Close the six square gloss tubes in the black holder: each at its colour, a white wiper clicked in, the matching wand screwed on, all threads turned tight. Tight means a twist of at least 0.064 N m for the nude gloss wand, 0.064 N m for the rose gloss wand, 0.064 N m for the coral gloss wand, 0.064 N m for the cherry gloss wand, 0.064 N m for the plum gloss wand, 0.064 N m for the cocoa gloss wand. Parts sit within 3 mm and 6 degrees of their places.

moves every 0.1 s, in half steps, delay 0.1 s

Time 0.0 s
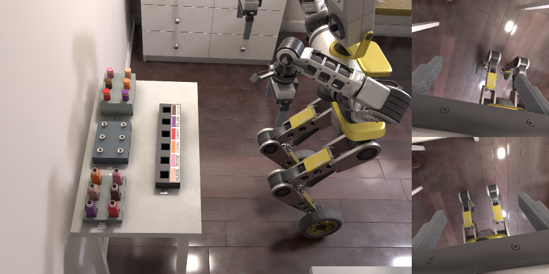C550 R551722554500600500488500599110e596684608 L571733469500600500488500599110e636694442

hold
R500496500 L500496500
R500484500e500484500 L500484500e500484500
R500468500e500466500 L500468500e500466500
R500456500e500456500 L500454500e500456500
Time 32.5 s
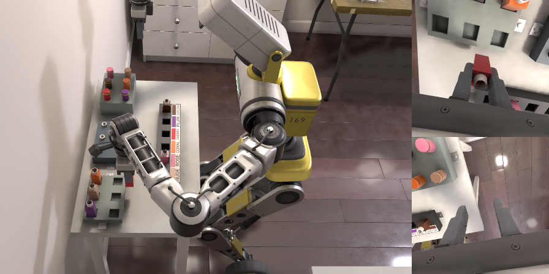C550 R464745569500600500498500600040e527696603 L468771436499600499497501600023e508725377

L553492621e442492575
L553494621e444490583
L553496619
L551500613
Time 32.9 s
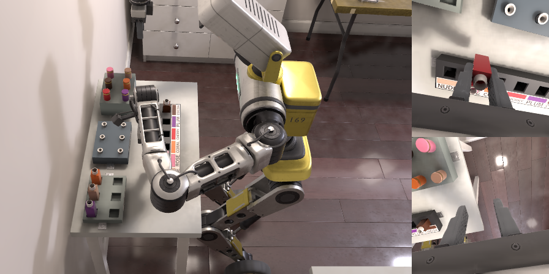C550 R464745569500600500498500600040e527696603 L480769462500600499497501600023e496723393

L544506597
L532508575
L521512549
L511512526
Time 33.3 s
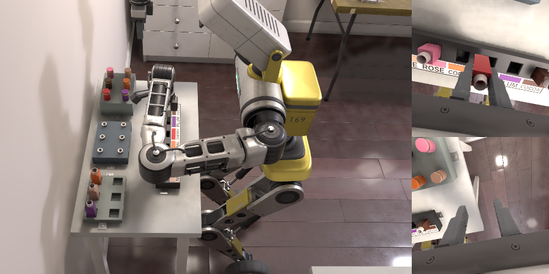C550 R464745569500600500498500600040e527696603 L488770481500600499497501600023e488723412

L504508510
hold
hold
hold
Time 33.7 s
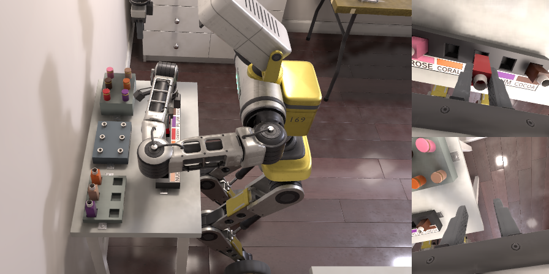C550 R464745569500600500498500600040e527696603 L491772486500600500497500600023e487724415

hold
L500512500
L500528500
L500538500
L502540500502502500500
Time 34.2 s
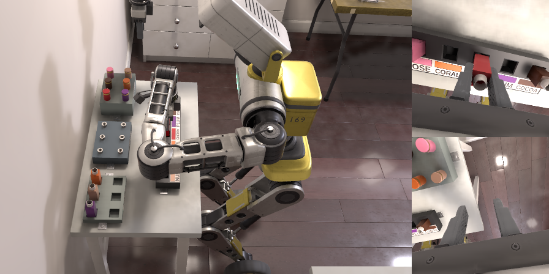C550 R464745569500600500498500600040e527696603 L491776486500600500497500600023e487726415

L500532500
L500522498500500500500
L500510500
hold
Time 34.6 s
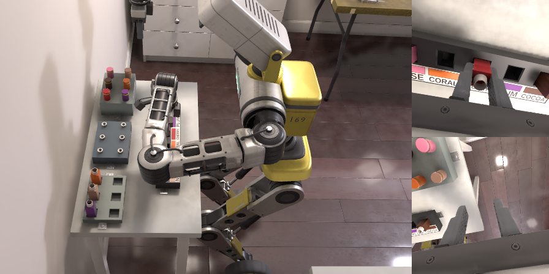C550 R464745569500600500498500600040e527696603 L491782486500600500498500600023e488730414

hold
L500500500
L500500500500500500517
hold
hold
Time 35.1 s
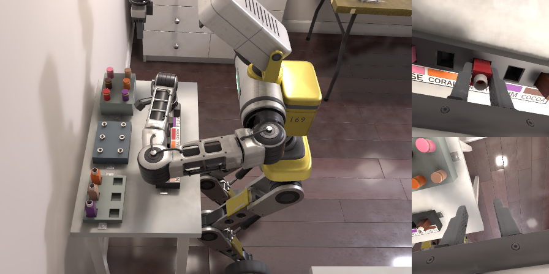C550 R464745569500600500498500600040e527696603 L491782486500600500497500600039e488730414

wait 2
L500496500
L500492500
L500478500
L498462498
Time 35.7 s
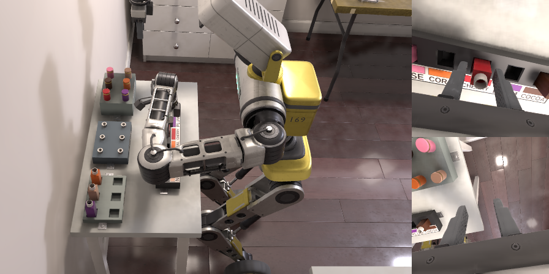C550 R464745569500600500498500600040e527696603 L491781486500600500497500600040e488730414

L490436490e498456492
L477416477e502450484
L455418457e509460466
Re500498500 L433436436e515468448
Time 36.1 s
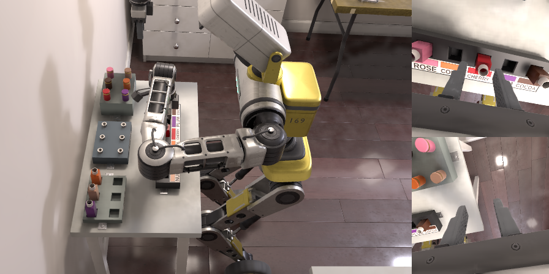C550 R464745569500600500498500600040e527696603 L488768484500600500498500600040e488722412

L422458424
L416468422
L414480420
L414494416
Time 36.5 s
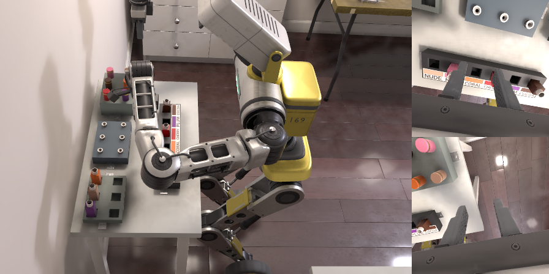C550 R464745569500600500498500600040e527696603 L475758471500600500497500600040e492718401

L414506416
L414516418
L416532422
L422548428
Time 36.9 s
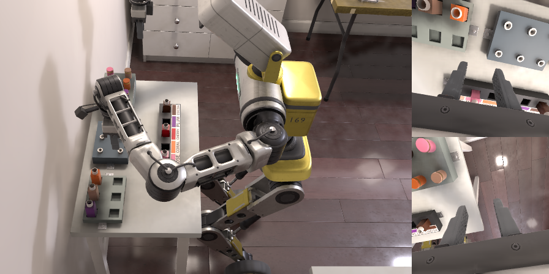C550 R464745569500600500498500600040e527696603 L454758451500600500497500600040e495719394

L441570445e502522494
L463582465
L482578486
L494564496
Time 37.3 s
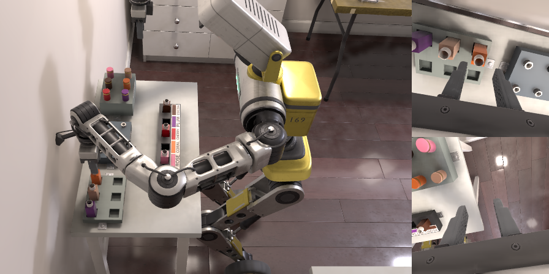C550 R464745569500600500498500600040e527696603 L441771439500600500497500600040e496724393

L500544500
L500526502
L500512502
hold
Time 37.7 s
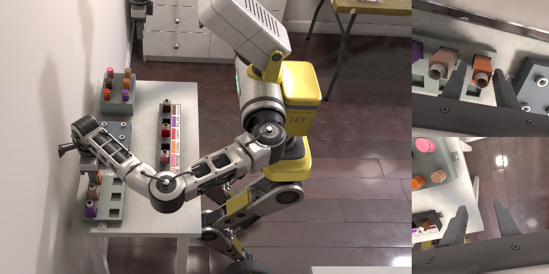C550 R464745569500600500498500600040e527696603 L440782438500600500497500600040e496729392

hold
L500500500500500500480
hold
hold
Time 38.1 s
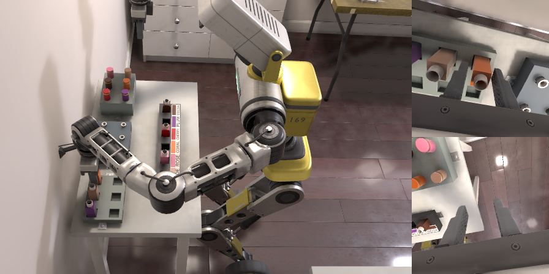C550 R464745569500600500498500600040e527696603 L440782438500600500497500600023e496729393

hold
L500500500500500500495
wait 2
L500498500
L500492500
L500476500
L506462504
